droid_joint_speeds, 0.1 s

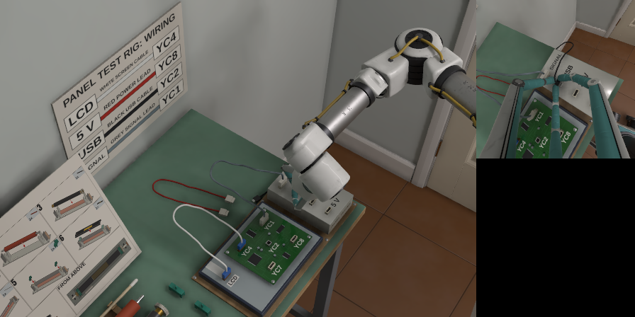R joints 86 39 -95 114 -126 105 84, 514 -208 87, 36 -45 -82, -89 8 -44, 8, tips 0 -5 199, 11 5 200, -13 7 200. Torso joints 390. Base. Camera 172 761 1437, 29 -56 -78, -89 -46 0

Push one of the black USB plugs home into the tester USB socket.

[0.00, 0.00, -0.02, 0.00, 0.00, -0.01, 0.01, 1.00, 0.000, 0.000, 0.000, 0.000, 0.000, 0.000, 0.000, 0.000, 0.000, 0.000, 0.000, 0.000, 0.00]
